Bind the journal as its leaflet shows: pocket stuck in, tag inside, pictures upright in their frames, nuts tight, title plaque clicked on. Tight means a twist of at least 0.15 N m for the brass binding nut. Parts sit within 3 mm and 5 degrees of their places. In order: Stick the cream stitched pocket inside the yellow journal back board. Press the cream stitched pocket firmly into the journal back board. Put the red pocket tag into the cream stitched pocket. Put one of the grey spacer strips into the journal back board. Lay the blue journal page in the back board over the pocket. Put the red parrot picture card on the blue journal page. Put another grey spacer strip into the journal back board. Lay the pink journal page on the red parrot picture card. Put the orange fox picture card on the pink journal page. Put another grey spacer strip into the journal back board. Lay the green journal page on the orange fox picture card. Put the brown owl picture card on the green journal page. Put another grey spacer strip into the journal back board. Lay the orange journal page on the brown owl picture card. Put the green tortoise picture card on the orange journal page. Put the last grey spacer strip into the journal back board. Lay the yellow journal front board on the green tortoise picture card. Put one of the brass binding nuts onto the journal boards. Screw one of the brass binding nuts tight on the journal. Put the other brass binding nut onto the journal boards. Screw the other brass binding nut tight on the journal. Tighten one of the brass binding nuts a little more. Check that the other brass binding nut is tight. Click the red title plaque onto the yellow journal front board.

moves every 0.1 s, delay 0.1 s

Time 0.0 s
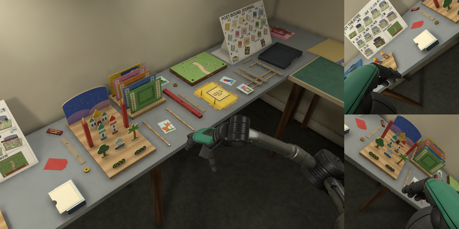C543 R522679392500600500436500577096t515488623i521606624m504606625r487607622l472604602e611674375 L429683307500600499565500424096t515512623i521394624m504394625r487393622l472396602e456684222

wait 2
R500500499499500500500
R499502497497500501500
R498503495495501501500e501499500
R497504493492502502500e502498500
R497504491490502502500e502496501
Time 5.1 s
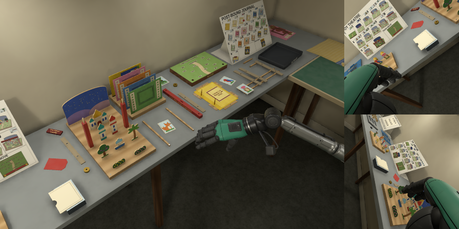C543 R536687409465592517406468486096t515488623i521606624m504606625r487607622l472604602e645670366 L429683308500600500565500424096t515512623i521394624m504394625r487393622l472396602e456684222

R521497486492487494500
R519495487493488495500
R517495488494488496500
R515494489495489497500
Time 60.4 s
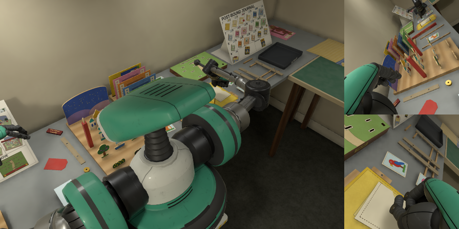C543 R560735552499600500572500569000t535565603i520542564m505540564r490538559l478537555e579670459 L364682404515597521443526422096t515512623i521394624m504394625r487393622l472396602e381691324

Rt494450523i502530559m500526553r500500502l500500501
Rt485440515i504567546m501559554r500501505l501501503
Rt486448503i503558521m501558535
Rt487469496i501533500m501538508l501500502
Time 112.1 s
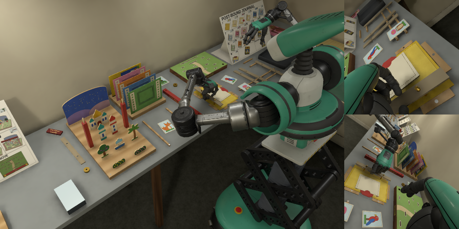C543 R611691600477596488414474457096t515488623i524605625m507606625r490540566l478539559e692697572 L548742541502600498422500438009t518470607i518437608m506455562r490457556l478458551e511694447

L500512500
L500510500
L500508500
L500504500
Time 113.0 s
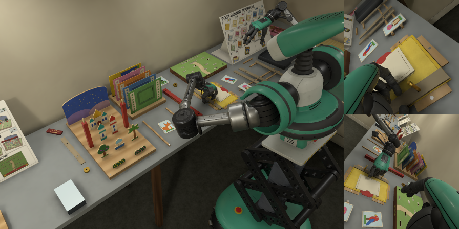C543 R611691600477596488414474457096t515488623i524605625m507606625r490540566l478539559e692697572 L548748541502600498422500438009t518470607i518437608m506455562r490457556l478458551e512696447

L500497500t500502500
L500492499t500503500i499498500
L500485499t499505501i499494500m500501504r500502504l501502502
L500477500t499504500m500502507r500501504l500501503
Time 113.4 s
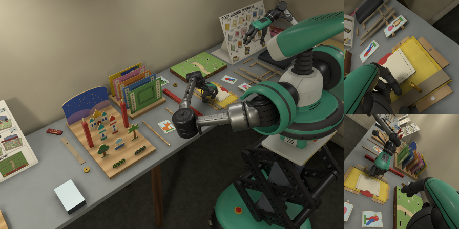C543 R611691600477596488414474457096t515488623i524605625m507606625r490540566l478539559e692697572 L548746541502600499422500438012t518472607i518436608m506455563r490457556l478458551e512696447

L500474500m500502507r500502507l501502506
L501475500m500501507l500501504e497489502
L501480500m500500505r500500503e498490502
L500489500r500500502l500500502
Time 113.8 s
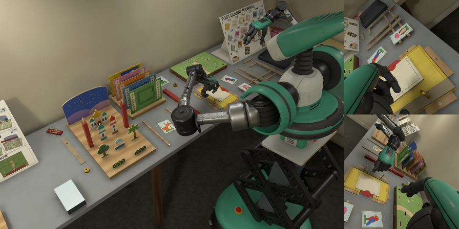C543 R611691600477596488414474457096t515488623i524605625m507606625r490540566l478539559e692697572 L548736541502600499422500438017t517476607i517431608m506457572r490459563l478460557e511692447

Lr500500502
hold
Lr500500502l500500501
hold
R499499499t500510502i500494501m500495500 L500498499
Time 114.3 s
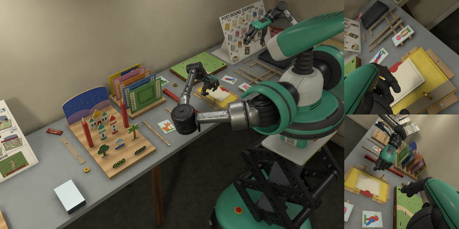C543 R611691600477596488414474457096t515488623i524605625m507606625r490540566l478539559e692697572 L548734541502600498422500438017t517476607i517431608m506457574r490459565l478460558e511691448

R496500498500502500500t500516502i500488501m500489500 L498497498l501501501
R488501495500505499500t500515501m500488500 L492491494501499499500
R477502491500510498500t500510500i500494499m500488500 L484484488502498498500
R463502486500516497500t500508499i500493499m500488500 L476475482503496498500
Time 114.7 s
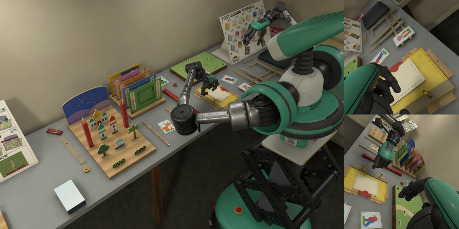C543 R608692599477597489411475461075t515504625i523592626m507594625r490540566l478539559e692697572 L546732539503600499422501437017t517476607i517431608m506457574r490459566l479461560e510690446

R452503481500521496500t500511500i500490500m500488500 L470468476503495497500
R445504479499524495500t500512500i500490500m500488500 L465462473504494496500
R442505478499525495500t500511500i500489500m500488500 L463460472504494496500
R441505478499526495500t500509500i500489500m500488500 L462460472504494496500e501482465
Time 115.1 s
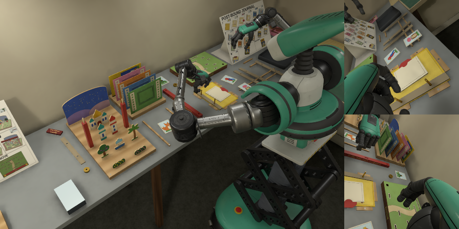C543 R588693592482598494402481489049t515516625i523582626m507579626r490540566l478539559e686698574 L534718530507600505427508432017t517476607i517431608m506457574r490459566l479461560e509686433

R440504477500526496500t500509500i500488500m500487500 L462460472504494497500e503483466
R440504477500526496500t500510500i500487500m500488500 L462460472504494497500e504484470
R440504477500526496500t500510500i500493500m500494500 L463460472504494496500e505486474
R440505478500527495500t500504500i500493500m500496500 L463461472504494496500
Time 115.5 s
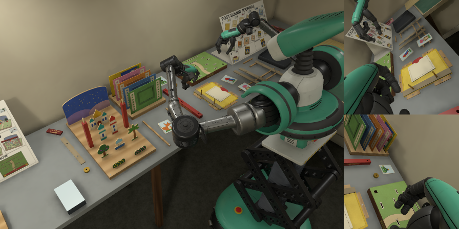C543 R565696583487599498404488524022t515527625i523566626m507564626r490540566l478539559e668697577 L519702519510599512434516427017t517476607i517431608m506457574r490459566l479461560e510679420

R440505478500527495500t500500499i500497499m500498499 L463461472504494496500
R441505478500526495500t501505498i500494498m499496498r500500499l501500499 L467465474504495497500
R442505478500525495500t500502500i500499500m499500500r500501500l501500500 L472470479503496497500
R447504480500523495500m500501501r500501500e440477476 L480479485502497498500
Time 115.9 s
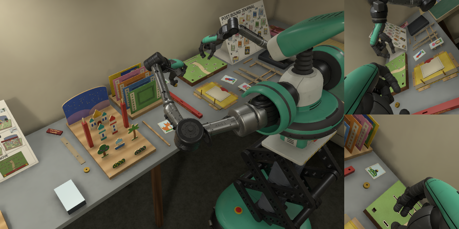C543 R541698575495600500418496557013t515532624i523560625m506560624r490540566l479539559e641693574 L505687508514597519441524423017t517476607i517431608m506457574r490459566l479461560e512675412

R456504483500520496500r500500501e452473478 L489488492501498499500
R469502489501515498500e467478482 L496494496
R482501494501509499500
R492500498
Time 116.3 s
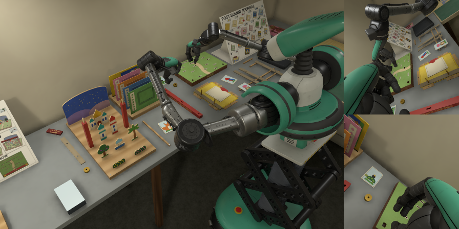C543 R525699568500600500434500575014t515532625i524562626m506561626r490540566l479539559e620684566 L501682505515597521443526422017t517476607i517431608m506457574r490459566l479461560e513674410

R498501499500501500500
R500500500
hold
L500500500
hold
B502506500
B504516500
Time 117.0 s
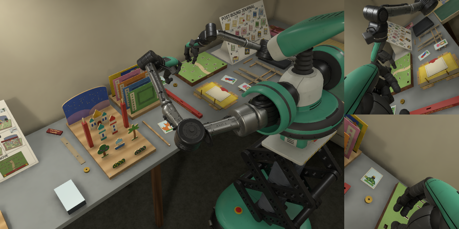C543 R524700568500600500435500576014t515532625i524562626m506561626r490540567l479539559e618683564 L501682505515597521443526422017t517476607i517431608m506457574r490459566l479461560e513673410

B507529500
B510540500
B513550500
B515557500
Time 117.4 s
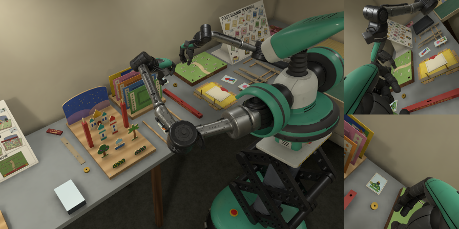C543 R515699564500600500435500576014t515532625i524562626m506561626r490540567l479539559e608683559 L492682501515597521443525422017t517476607i517431608m506457574r490459566l479461560e503673406

B517563500
B518566500
B518568500
B517567500
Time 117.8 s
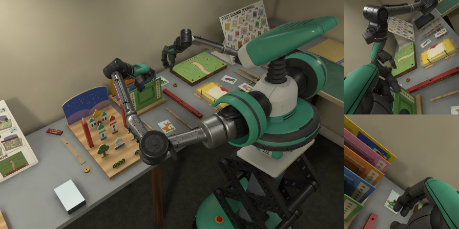C543 R491700553500600500435500576014t515532625i524562626m506561626r490540567l479539559e585683548 L468682490515597521443526422017t517476607i517431608m506457574r490459566l479461560e480673395

B516563500
B514556500
B513548500
B510538500
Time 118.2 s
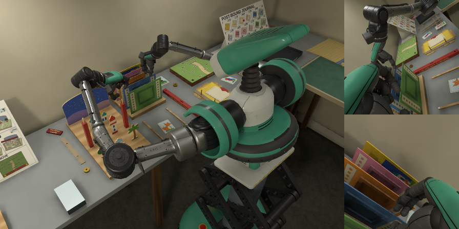C543 R467700541500600500435500576014t515532625i524562626m506561626r490540567l479539559e561683537 L444683478515597521443526422017t517476607i517431608m506457574r490459566l479461560e456673383

B507527500
B504515500
hold
hold
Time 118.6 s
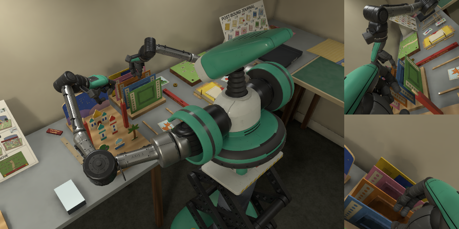C543 R455700536501600500435500576014t515532625i524562626m506561626r490540567l479539559e550683532 L432683473515597521443526422017t517476607i517431608m506457574r490459566l479461560e445673378

hold
hold
hold
hold
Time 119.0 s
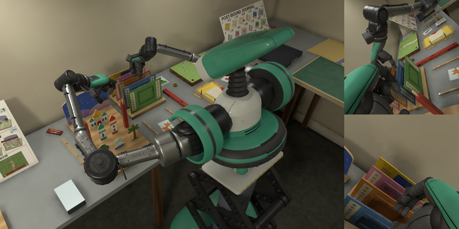C543 R456700536500600500435500576014t515532625i524562626m506561626r490540567l479539559e550683532 L433682473515597521443526422017t517476607i517431608m506457574r490459566l479461560e445673378

hold
R501501501
R503506501
R504514502
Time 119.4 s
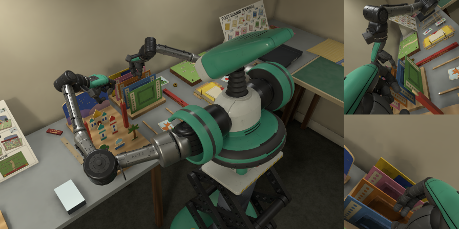C543 R456700536500600500435500576014t515532625i524562626m506561626r490540567l479539559e550683532 L433683473515597521443526422017t517476607i517431608m506457574r490459566l479461560e445673378

R505520503
R504523503
R503519502
R501513501
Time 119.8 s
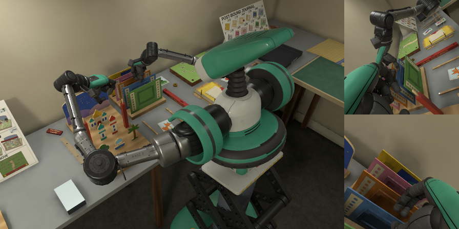C543 R457706537500600500435500576014t515532625i524562626m506561626r490540567l479539559e553688533 L433683473515597521443526422017t517476607i517431608m506457574r490459566l479461560e445673378

hold
hold
hold
hold
hold
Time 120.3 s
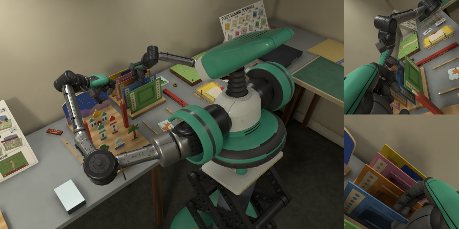C543 R458710537500600500435500576014t515532625i524562626m506561626r490540567l479539559e554689533 L433683473515597521443526422017t517476607i517431608m506457574r490459566l479461560e445673378

hold
R500499499
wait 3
R500500500t500506500i500494500m500494500
R500501500
Rt500506500i500493500m500494500
Rt500505500i500493500m500494500
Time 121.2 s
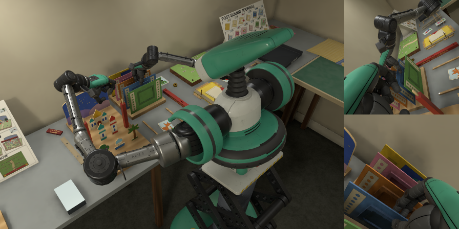C543 R458711537500600500435500576004t515537625i524556626m506556626r490540567l479539559e554689533 L433683473515597521443526422017t517476607i517431608m506457574r490459566l479461560e445673378

Rt500505500m500495500
Rt501507498i499495498m500496498r500500499
Rt502522490i497490495m499491494r500500497l500500498
Rt505534481i495484491m498485490
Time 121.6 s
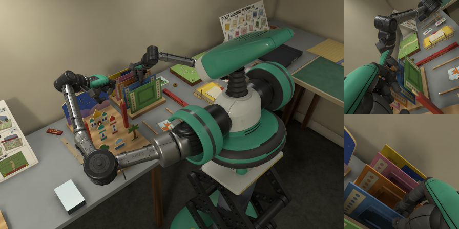C543 R458711537500600500435500576000t515539625i524552626m507553626r490540566l479539559e554689533 L433683473515597521443526422017t517476607i517431608m506457574r490459566l479461560e445673378

Rt505536478i495481490m498483489r500500497l501500497
Rt505536480m498482490r500500497
R500497499t504536479m498483490r500500497l501500498
R500493499t505536480r500500497l500500498
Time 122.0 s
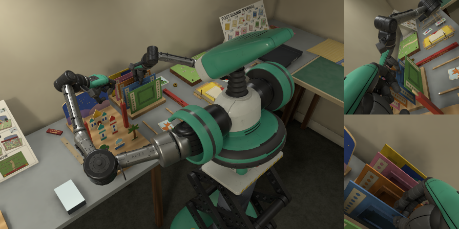C543 R458711537500600500436500576000t515541624i525552625m506552625r490540562l479539556e554689533 L433683473515597521443526422017t517476607i517431608m506457574r490459566l479461560e445673378

R501486500i494481491r500500497l500500498
R503479502
R505472506r500501497l500501498
R511468513
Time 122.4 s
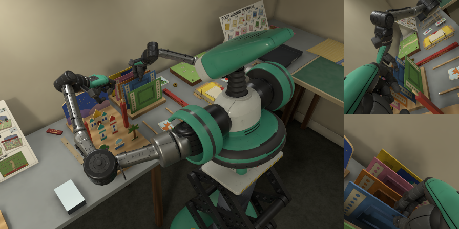C543 R458705538500600500435500576000t515541624i525552625m506552625r491540559l479539554e553687533 L433683473515597521443526422017t517476607i517431608m506457574r490459566l479461560e445673378

R519466522e514479515
R526465529r499501499l500501499e523475520
R531464535e526478519
R534466537498501500500e526485516
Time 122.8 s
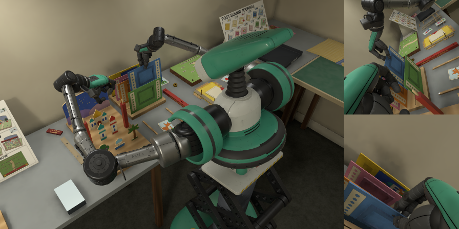C543 R466691547500600500435500576000t515541624i525552625m506552625r490541557l479541552e558680538 L433683473515597521443526422017t517476607i517431608m506457574r490459566l479461560e445674378

R536469536497502500500r500501499l500501499e525489514
R540474533494505500500e526493513
R546482529489509501500e529498512
R552490526483513501500e534501512
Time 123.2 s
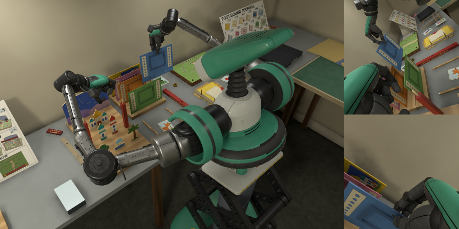C543 R482679561499600494439504579000t515541624i525552625m506552625r490542556l478542551e568675544 L433683473515597521443526422017t517476607i517431608m506457574r490459566l479461560e445674378

R557496522479516501500e542498512
R560500520477518501500i493480490r500501500e550495511
R561500520476519501500e555490508
R560504518475519501500e556490504
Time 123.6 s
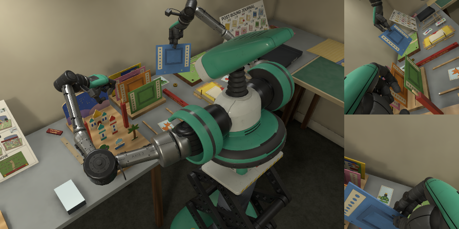C543 R504678569492594467458527587000t515541624i525552625m506552625r490543556l478542551e585674549 L433682473515597521443526422017t517476607i517431608m506457574r490459566l479461560e445673378

R558509516475519501500e552498500
R555517511476519502500
R551528506476519502500
R547538501475519501500
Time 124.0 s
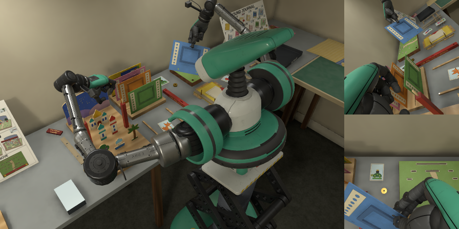C543 R527682573477578442479554581000t515541624i525552626m506552625r490543556l478542551e607674549 L433683473515597521443526422017t517476607i517431608m506457574r490459566l479461560e445673378

R545544498475518501500
R543546497475518501500
R543547496475519501500
R543548495476519502500
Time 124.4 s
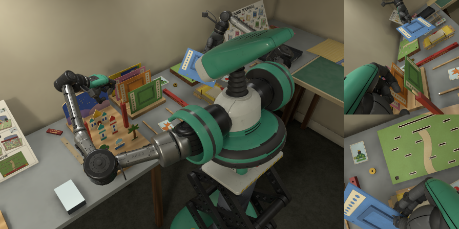C543 R544698572458555427496579562000t515541624i525552626m506552625r490543556l478542551e627680543 L433682473515597521443526422017t517476607i517431608m506457574r490459566l479461560e445673378

R544548494476519502500
R543547494476518502500
R542547494476518501500
R538543495479516501500
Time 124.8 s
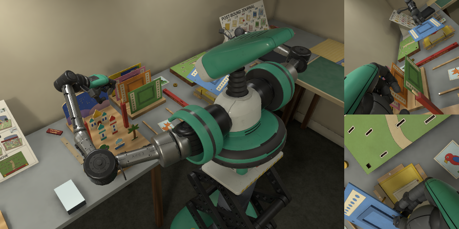C543 R560716569437528427505595532000t515541624i525552626m506552625r490543556l478542551e644676533 L433682473515597521443526422017t517476607i517431608m506457574r490459566l479461560e445673378

R533535495482514501500
R523524496487510501500
R513514497493506500500
R506506499497502500500
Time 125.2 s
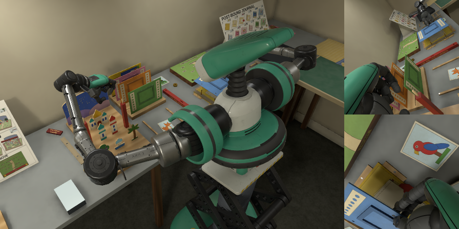C543 R572728568425511435507599508000t515541624i525551626m506552625r490543556l478542551e650672528 L433682473515597521443526422017t517476607i517431608m506457574r490459566l479461560e445673378

R502502499
hold
hold
hold
R499500497501501498500i494479489
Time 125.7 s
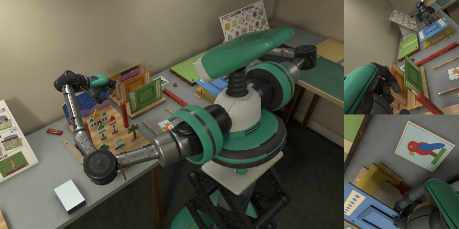C543 R572729568424510436508599507000t515541624i525551626m506552625r490543556l478542551e650671528 L433683473515597521443526422017t517476607i517431608m506457574r490459566l479461560e445673378

R499500494501501497500
R498502492502502496500
R498503493502501496500
R498504495
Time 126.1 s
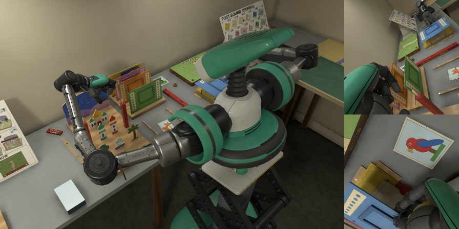C543 R572730566424514437511599508000t514541624i523552626m506552625r490543556l478542551e651669527 L433683473515597521443526422017t517476607i517431608m506457574r490459566l479461560e445673378

R499503498
hold
hold
hold
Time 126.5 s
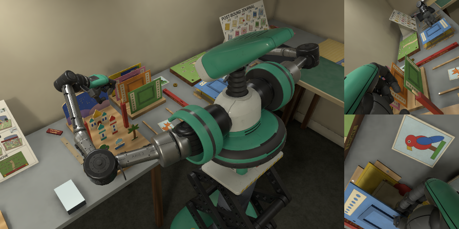C543 R571731565424516437514599509000t514541624i522552626m506552625r490543556l478542551e651669527 L433683473515597521443526422017t517476607i517431608m506457574r490459566l479461560e445673378

R500500499500501500500
R500501500
R501503500500501500500
R501504500
